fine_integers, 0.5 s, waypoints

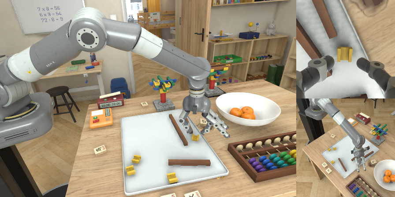R 717 -259 63, 3 -3 -100, 69 -72 4, 38, tips 0 -32 176, 30 122 159, 0 30 178, -30 124 157. Base. Camera 276 -743 552, 37 81 -45, 89 -44 -7
71742,-25882,6272,28819,11580,297,3776,0,-3156,17578,3034,12206,15937,0,2950,17831,-3034,12435,15677,0,0,0

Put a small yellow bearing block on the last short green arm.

71183,-26366,2975,28792,11580,155,3798,0,-3089,17571,3034,12563,15583,0,2906,17823,-3034,12372,15748,7,-3,3
